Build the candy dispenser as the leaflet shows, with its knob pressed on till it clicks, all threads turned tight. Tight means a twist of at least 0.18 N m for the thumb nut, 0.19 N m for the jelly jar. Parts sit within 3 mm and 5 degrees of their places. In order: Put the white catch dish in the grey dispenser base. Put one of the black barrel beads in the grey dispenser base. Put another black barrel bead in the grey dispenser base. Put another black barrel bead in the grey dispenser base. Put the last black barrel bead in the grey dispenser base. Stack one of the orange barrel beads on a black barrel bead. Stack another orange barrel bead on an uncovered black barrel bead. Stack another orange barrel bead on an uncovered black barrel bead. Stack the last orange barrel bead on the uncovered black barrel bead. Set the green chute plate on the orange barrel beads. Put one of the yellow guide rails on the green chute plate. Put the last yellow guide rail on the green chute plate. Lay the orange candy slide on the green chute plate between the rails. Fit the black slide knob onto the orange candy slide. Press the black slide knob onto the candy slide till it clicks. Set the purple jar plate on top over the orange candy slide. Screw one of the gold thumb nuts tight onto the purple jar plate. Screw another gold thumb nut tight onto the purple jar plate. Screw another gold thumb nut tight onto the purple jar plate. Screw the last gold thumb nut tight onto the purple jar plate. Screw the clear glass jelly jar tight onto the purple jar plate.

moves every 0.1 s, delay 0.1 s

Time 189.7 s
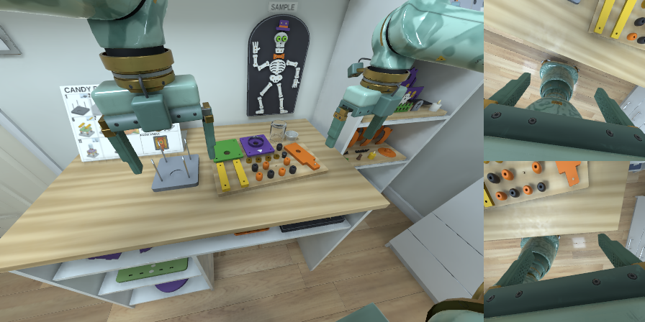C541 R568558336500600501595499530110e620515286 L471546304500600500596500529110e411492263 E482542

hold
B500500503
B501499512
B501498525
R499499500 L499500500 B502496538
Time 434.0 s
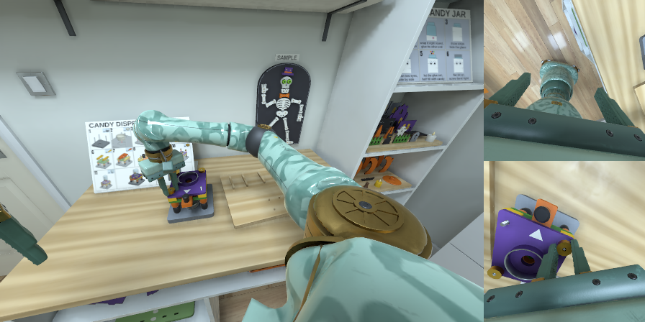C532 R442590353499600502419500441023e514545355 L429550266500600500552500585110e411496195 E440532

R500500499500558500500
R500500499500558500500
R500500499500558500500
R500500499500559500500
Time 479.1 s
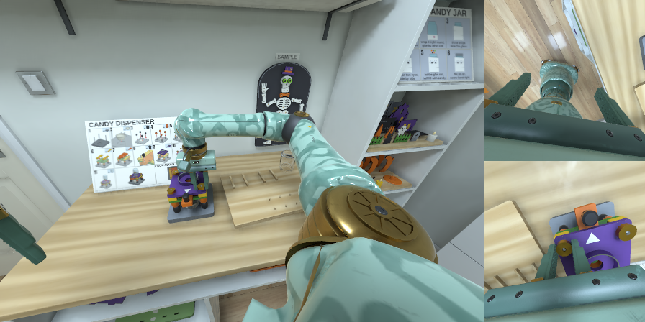C532 R466590357500600501401499516025e538539357 L429550265500600500552500585110e411496195 E440532

R500499500500554499500e499490499
R500499500500554499500
R500499500500555499500
R500499500500555500500
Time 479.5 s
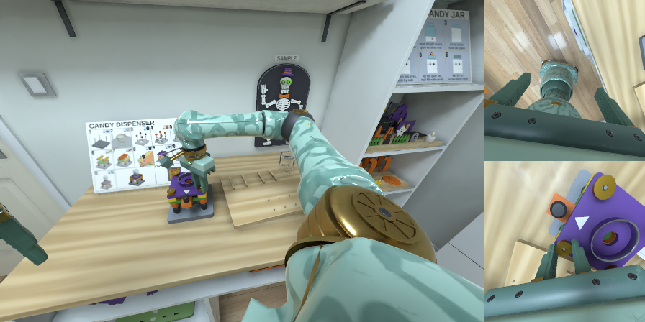C532 R466592357500600501441499580025e538537357 L428551266500600500552500585110e411496195 E440532

R500499500500555500500
R500499501500554500500
R500499501500554499500
R500499501500554499500
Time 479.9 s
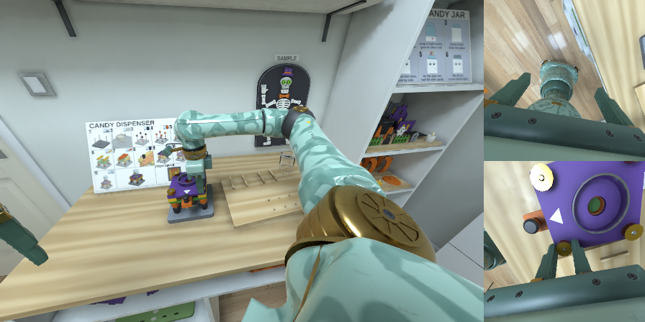C532 R466592357501600501504499600025e537535357 L428551266500600500552500585110e411496195 E440532

R500499500500554500500
R500499501500554500500e501492499 Le501500500
R500499501500555500500
R500499501501555500500
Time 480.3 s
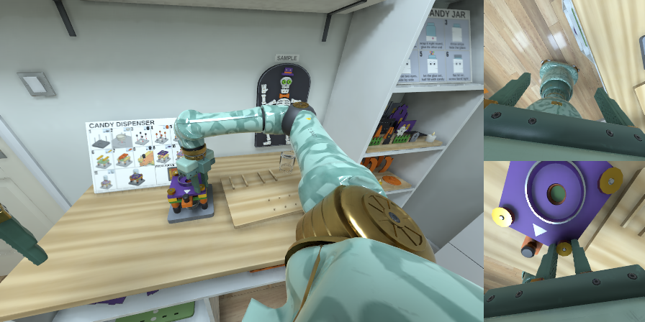C532 R466591357501600500573499568025e538532356 L429550266500600500552500585110e411496195 E440532

R500499500501555500500
R500499501500554500500
R500499500500554499500
R501499500500554499500e499491498
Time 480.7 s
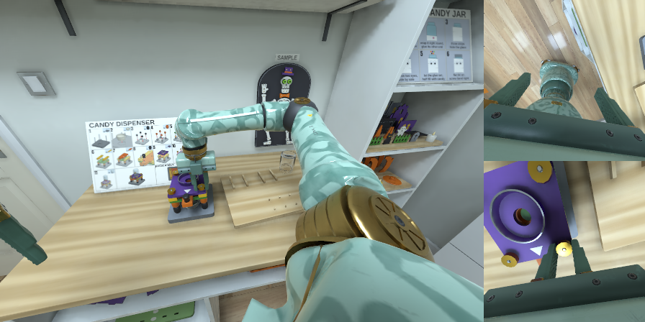C532 R466591357500600500600500497025e538529356 L429550266500600500552500585110e411496195 E440532

R500499500500554499500
R501499500500551499500
R501499500500534500500
hold
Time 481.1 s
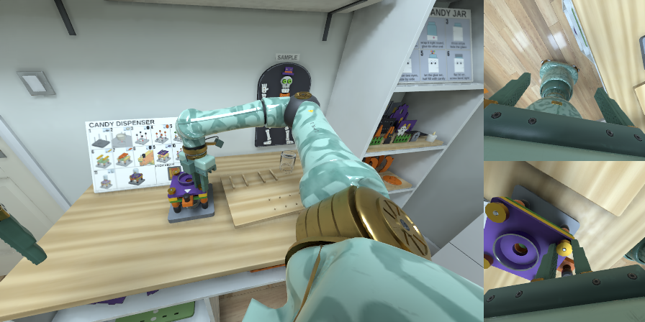C532 R466591357499600500576500435025e538526355 L429550265500600500552500585110e411495195 E440532

hold
hold
R501499500500497500510
R501499500500490500507
R501499500500473500500
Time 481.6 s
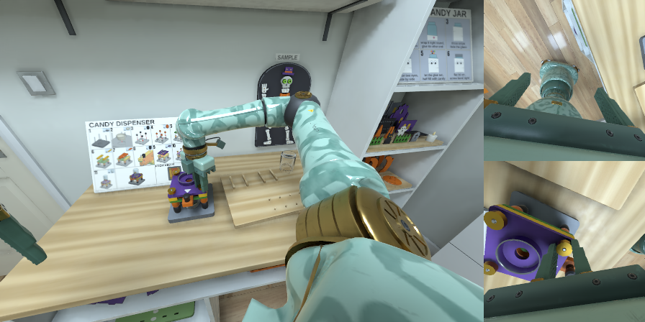C532 R466591357499600500578500437035e538527355 L429550265500600500552500585110e411495195 E440532

R500500499500457500500
R500500499500449500500
R501500500500447500500
R501499500500446500500e500505501
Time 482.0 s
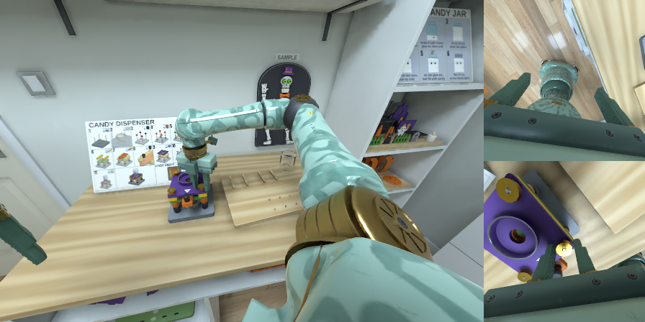C532 R466591357500600500600500493032e538530356 L429550265500600500552500585110e411495195 E440532

R500499500500446501500
R500499500500447501500
R501500500500447500500
R500500500500446500500
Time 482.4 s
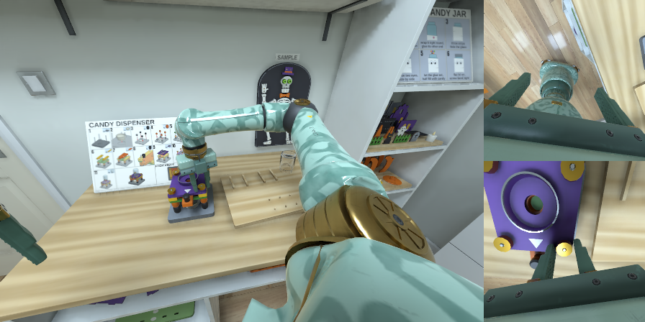C532 R467591357500600500577500564032e538532356 L429550265500600500552500585110e411495195 E440532

R500500500500446500500e499503501
R500500500500446500500
R500499499500446501500
R500499499500447501500
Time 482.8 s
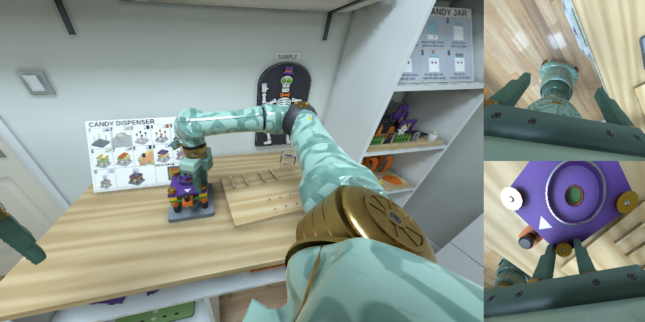C532 R467590357501600501510499599032e538533356 L429549265500600500552500585110e412495195 E440532

R500500500500447501500
R500500500500446500500
R500500500501446500500
R500499499501447500500e501501500
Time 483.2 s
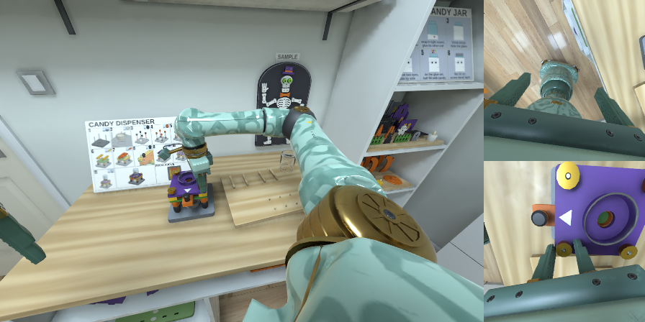C532 R467590357501600501438500579032e538536357 L429549265500600500552500585110e412495195 E440532

R500499499500446501500
R500499499500447501500
R500500499500447500500
R500500499500447500500
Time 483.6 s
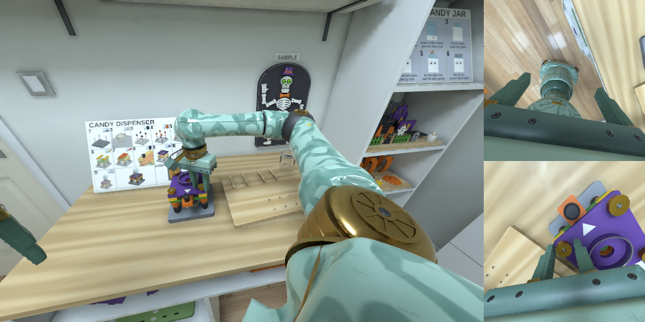C532 R466591357500600502400500504032e538539357 L429550265500600500552500585110e411495195 E440532

R500500499500447501500
R500499499500446501500
R500499500500449500484
R500499500500465500500
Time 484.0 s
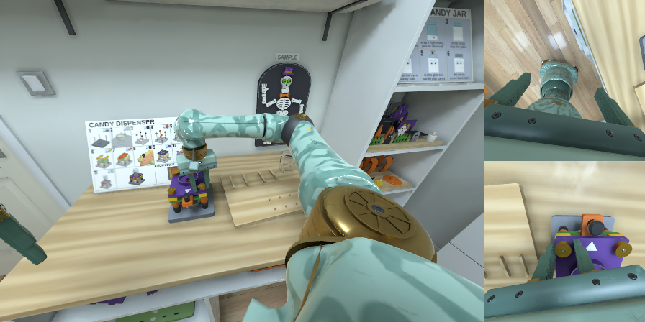C532 R466591357499600501424500435030e538541357 L429550265500600500552500585110e411495195 E440532

R501500500500484500500
R500500499500497501500
R500500499500506500500
R500500499500525500500
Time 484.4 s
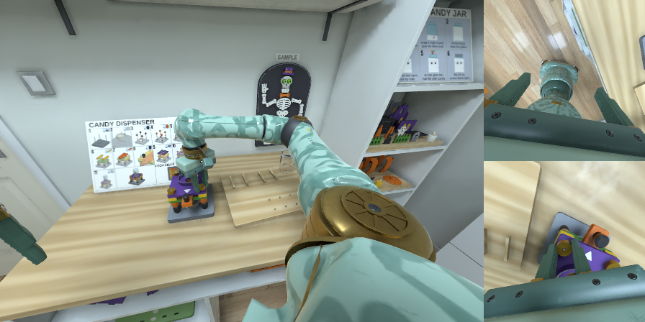C532 R466591357499600501433500426025e538542357 L429550265500600500552500585110e411495195 E440532

R500500499500543500500e501493500
R501500500500553500500
R501500500500554500500
R500500500500554500500
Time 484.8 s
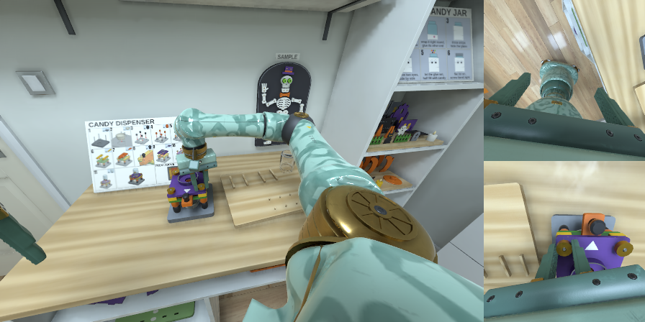C532 R466590357499600502403500476025e539539357 L429549265500600500552500585110e412495195 E440532

R500500500500554499500
R500500500500554499500
R500500500500554499500
R500500500500555500500e499490499
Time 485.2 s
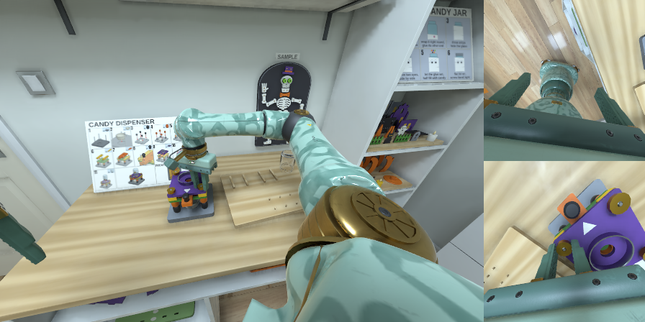C532 R467590357500600502414499551025e538537357 L429549265500600500552500585110e412495195 E440532

R500500500500555500500
R500500500500554500500
R500500500500555499500
R500500500500554499500
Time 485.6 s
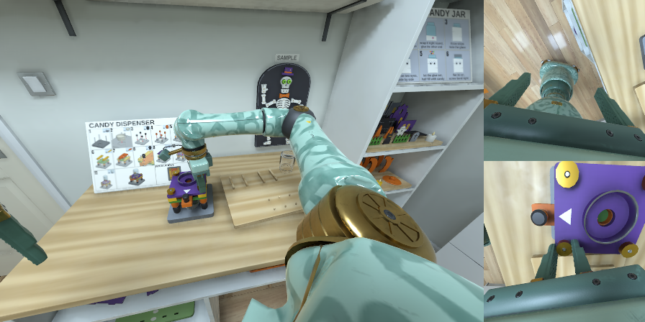C532 R466591357500600501475499597025e538534357 L429550266500600500552500585110e411496195 E440532

R500500501500554500500
R500500501500555500500
R500500501500555500500
R501500501500555500500
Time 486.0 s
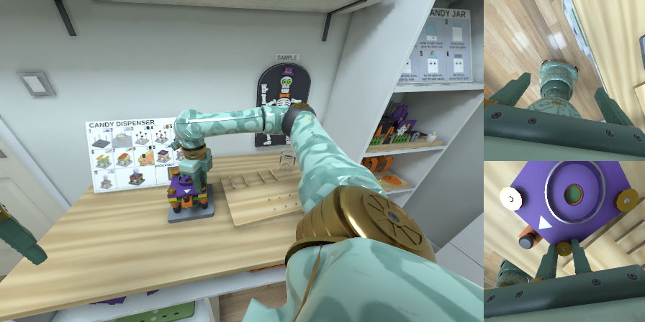C532 R466591357501600501550499587025e537533356 L429550266500600500552500585110e411496195 E440532

R501500501500554500500
R501500501500554500500e500491499 Le500501500
R501500501500555500500
R501500501500554500500
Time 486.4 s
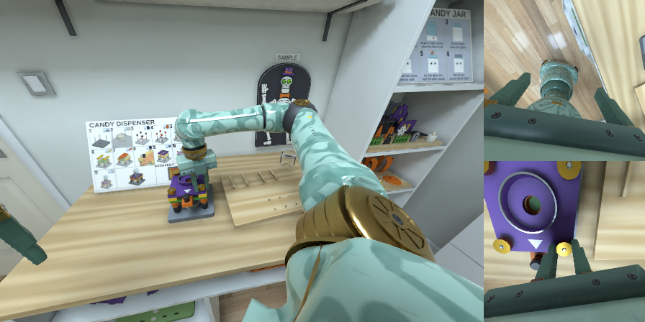C532 R466591357500600500596500527025e538529356 L429550265500600500552500585110e411496195 E440532

R501500501500554499500
R501500501500554499500
R501500501500551499500
R501500501501533499500
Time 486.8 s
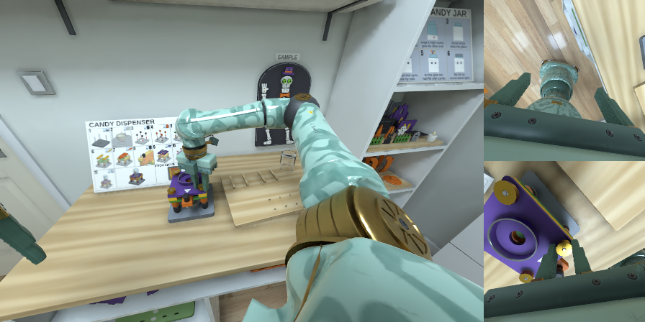C532 R466591356499600499583500445025e538527355 L429550265500600500552500585110e411495195 E440532

hold
hold
R502500501500500500500
hold
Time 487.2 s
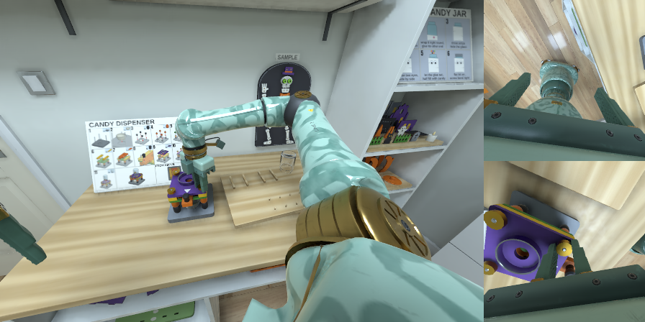C532 R466591356499600500576500435025e538526355 L429550265500600500552500585110e412495195 E440532

hold
R502500501500496500510
R502500501500490500507
R501500500500473500500
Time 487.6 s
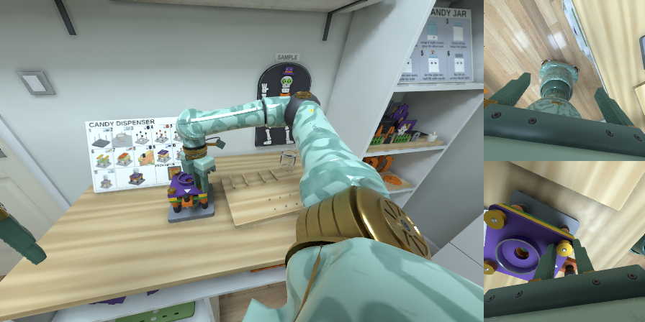C532 R467591357499600500582500443032e538527355 L429550265500600500552500585110e411495195 E440532

R500499499500456500500
R500499499500448500500
R501499500500446500500e500505501
R501500500500446500500
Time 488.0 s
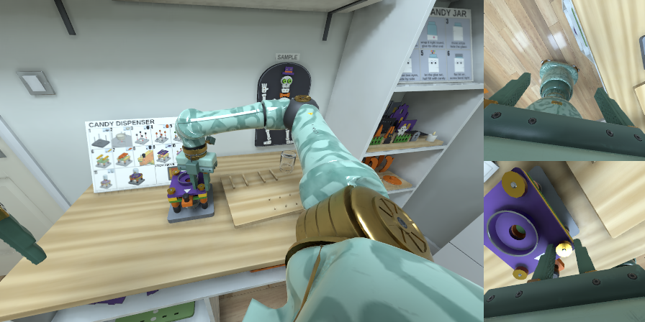C532 R467591357500600500600500503032e538529356 L429550265500600500552500585110e411495195 E440532

R500500500500446501500
R500500500500447501500
R501499500500447500500
R501499500500447500500
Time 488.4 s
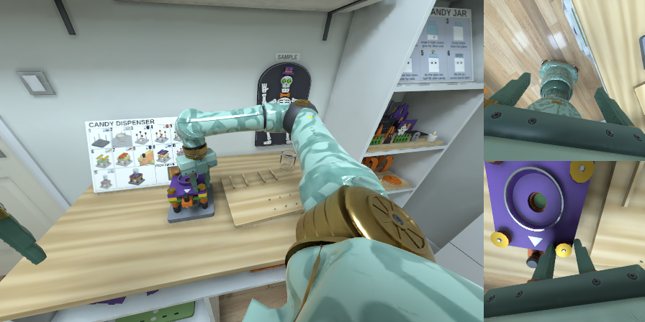C532 R467591357501600500563499578032e538532356 L429550265500600500552500585110e411495195 E440532

R500500500500447500500e500503501
R500500500500447500500
R500499499500446501500
R500499499500447501500
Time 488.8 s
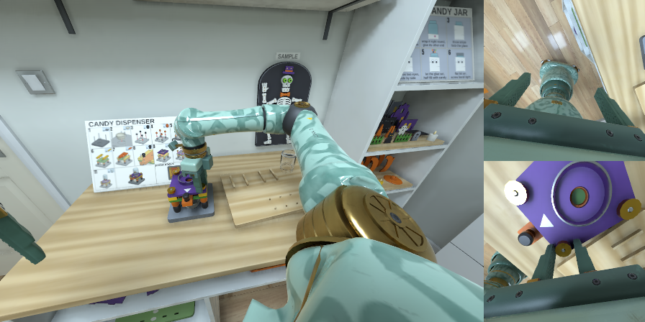C532 R467590357501600501501499600032e538533356 L429549265500600500552500585110e412495195 E440532

R500500500500447501500
R500500500501447500500
R500500500501447500500e500503500
R500499499500446500500
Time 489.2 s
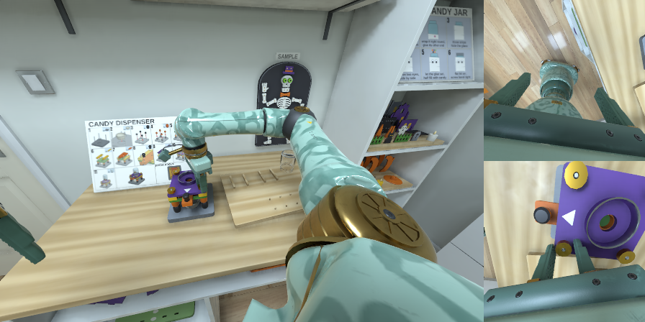C532 R467591357501600502432499573032e538536357 L429549265500600500552500585110e412495195 E440532

R500499499500446501500
R500500499500447501500
R500500500500450500484
R500500500500465500500
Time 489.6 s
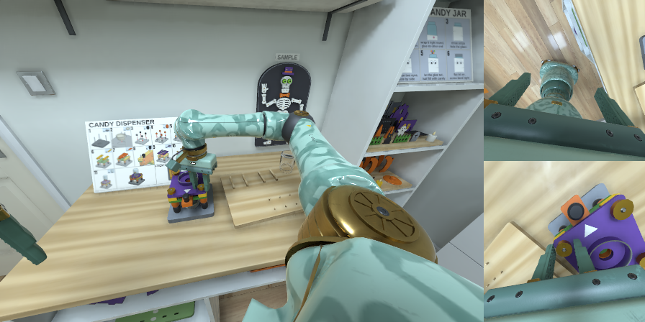C532 R466591357500600501400500507024e538539357 L429550265500600500552500585110e411495195 E440532

R500500499500484500500
R500500499500497500500
R500500499500506500492
R500500499500526500500
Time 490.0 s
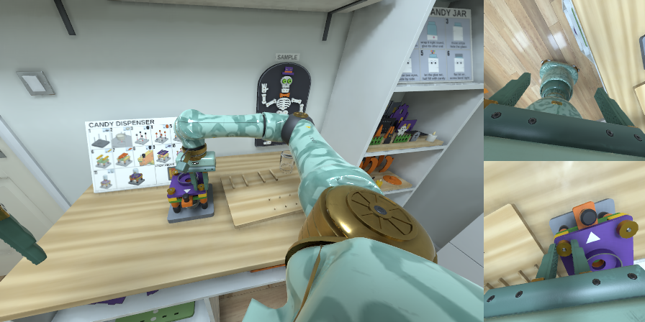C532 R466591357500600501400500495023e538539357 L429550265500600500552500585110e411495195 E440532

R500500500500545500500
R500500500500554500500e500493500
R500500500500556500500
R500500500500557499500
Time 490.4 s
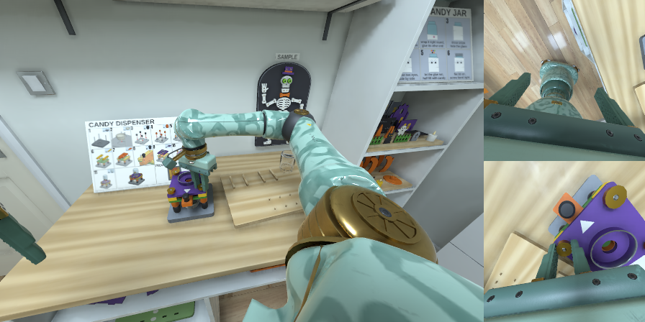C532 R467590357500600501420499561023e539536357 L429549265500600500552500585110e412495195 E440532

R500501500500557499500
R500501500500556499500
R500501500500555499500e499492499
R500501500500556500500
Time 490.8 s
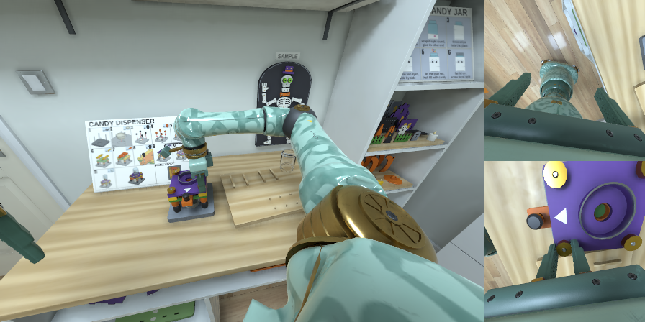C532 R467591357501600501488499599023e538534357 L429549265500600500552500585110e412495195 E440532

R500501501500553500500
R500501501500534500500
R500501501500514500500
hold
